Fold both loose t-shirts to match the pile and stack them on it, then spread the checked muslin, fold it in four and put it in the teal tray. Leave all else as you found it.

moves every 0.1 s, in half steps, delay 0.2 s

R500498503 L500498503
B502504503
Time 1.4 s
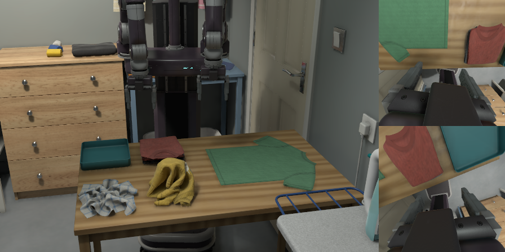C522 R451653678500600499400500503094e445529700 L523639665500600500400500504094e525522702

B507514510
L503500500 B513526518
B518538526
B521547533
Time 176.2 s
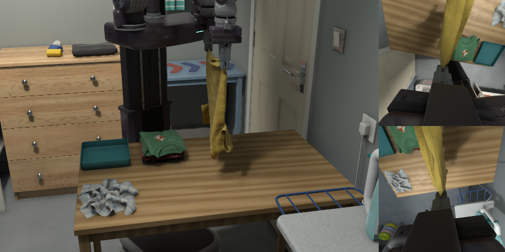C522 R530589600500600500598500519003e490485632 L518589662500600500402500481004e518474701

hold
L500498503
R500502503 L500502503
R500514503e501518498 L499514502e500516497
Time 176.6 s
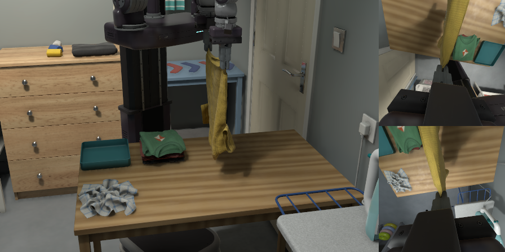C522 R530589600500600500598500519003e490485632 L518589662500600500402500481004e518474701

R499530502e500534500 L499530502e500534500
R499542502e501544498 L499544502e500544497
R499548502e504546495 L499548502e499546492
R499544502500500500500e503544497 L499544502e500544494
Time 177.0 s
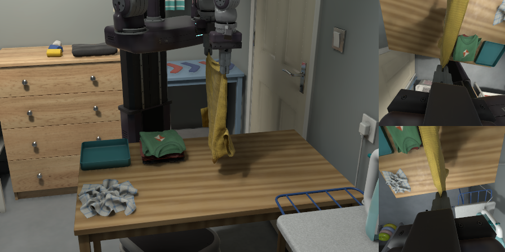C522 R530595600500600500598500519003e490489631 L518594662500600500402500481004e518478701

R499538502e500540500 L500538503e500542500
R497528503e497536503 L499530504e499536507
R497512503e496522505 L497514503e499524510
hold
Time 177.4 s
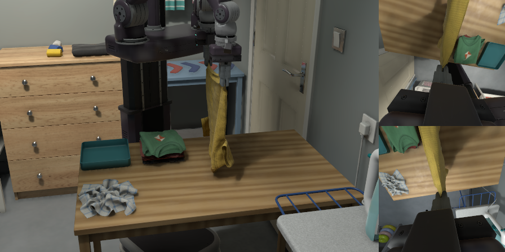C522 R530605600500600500598500519003e491498631 L518604662500600500402500481004e518487700

hold
hold
hold
hold
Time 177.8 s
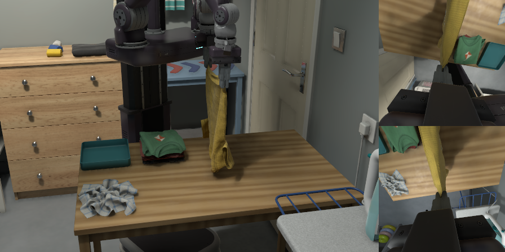C522 R530605600500600500598500519003e490501632 L518605662500600500402500481004e518490701

hold
hold
R505504504 L505504504
R513510506 L513510506
R522516505 L520516507501500498500
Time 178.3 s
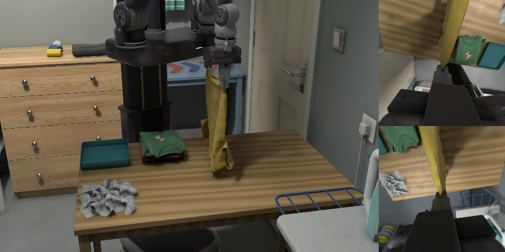C522 R530606600500600500598500519003e490501632 L518605662500600500402500481004e518490701

R528522508 L528522508
R532526509 L534528510
R536530510 L538530511
R539532509 L538532511
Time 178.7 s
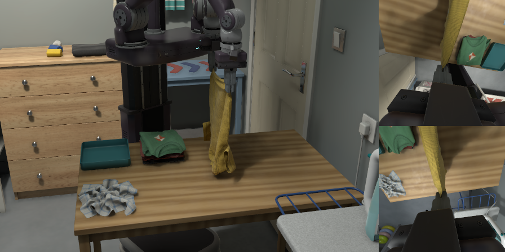C522 R535610601500600500598500519003e494505631 L523610663500600500402500481004e520492698

R539532509 L538532511
R538534511 L538532511
R538534511 L539534509
R539534509 L539534509
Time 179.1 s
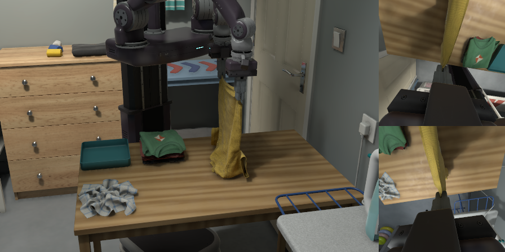C522 R544618602500600500598500519003e501512630 L532618665500600500402500481004e525496694

R538534508498502499500 L539534509
R538534508 L538536511
R538536508 L538536511
R536536510 L536534510
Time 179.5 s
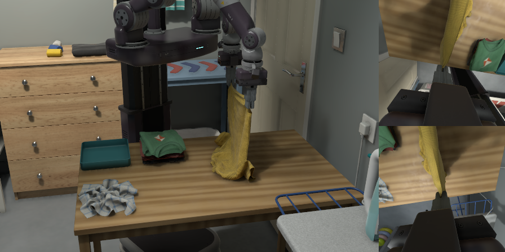C522 R553626604500600500598500518003e507522631 L541626667500600500402500481004e532502689

R535534508 L535534508
R530530507 L530530507
R526526506 L526526506
R519520505 L519518505
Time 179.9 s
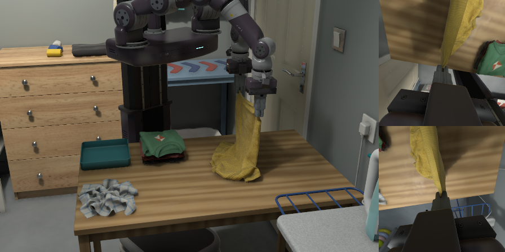C522 R562634606499600500598501518003e513533631 L550634669500600501402500481004e540509685

R510512503 L512512505
R503504503
R499500502 L499500502
hold
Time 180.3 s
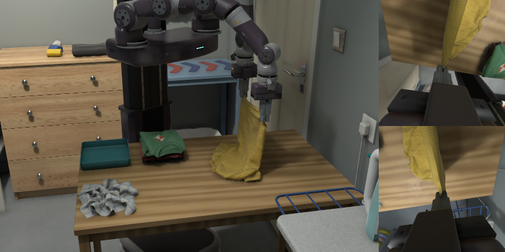C522 R566638607500600500598500518003e515540632 L554638670500600500402500481004e545513684

hold
hold
hold
hold
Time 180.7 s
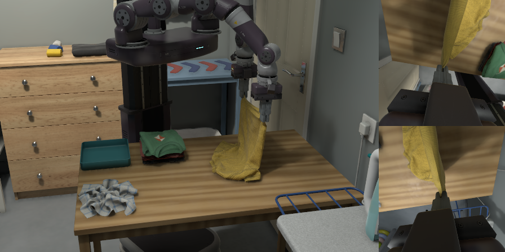C522 R566638607500600500598500518003e515540632 L554638670501600500402501481004e545513684

L497498500
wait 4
L497498500
R493498499 L494498500 B501502500
R487498500 L490498499 B502503500
R487498500 L487498500 B503505500
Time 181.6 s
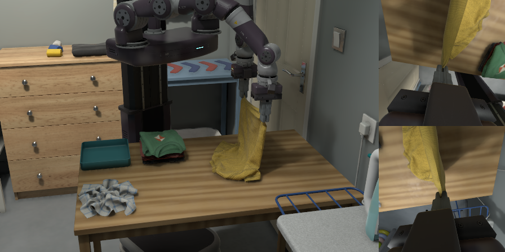C522 R566638607500600500598500518003e515540632 L554638669501600500402501481004e544513684

R484498500 L483500499 B504506500
R480498499 L480500499 B505508500
R477498499 L477498499 B506509500
R474498499 L474498499 B507510500
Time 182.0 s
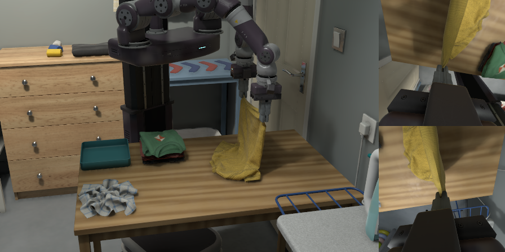C522 R566638607500600500598500518003e517538632 L554638669501600500402501481004e545513684

R472498500 L473498498 B507511500
R470498498 L471498497 B507512500
R467498499502500501500 L469498497 B508513500
R467496499 L467500499 B509513500
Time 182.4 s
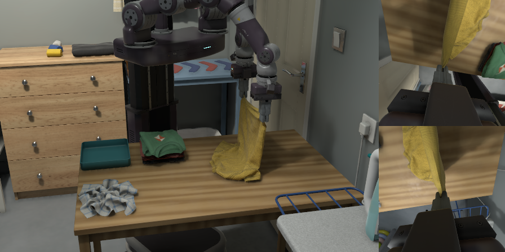C522 R566638607500600500598500518003e520534631 L554638669501600500402501481004e546513683

R469498497 L469500497 B509513500
R467498496 L469498497 B508513500
R467498496 L467498499 B508513500
R469498500 L467498499 B508513500
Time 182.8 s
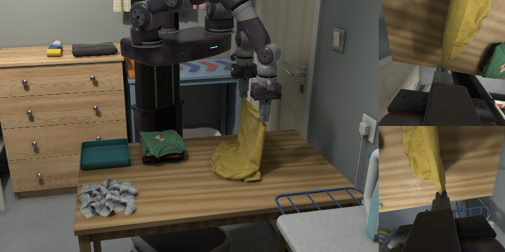C522 R566638607500600500598500518003e524530631 L554638669501600500402501481004e548513683

R472496500 L470500498 B507512500
R473498498 L473500498 B507511500
R474498497 L476498498 B507510500
R477498499 L477498499 B506509500
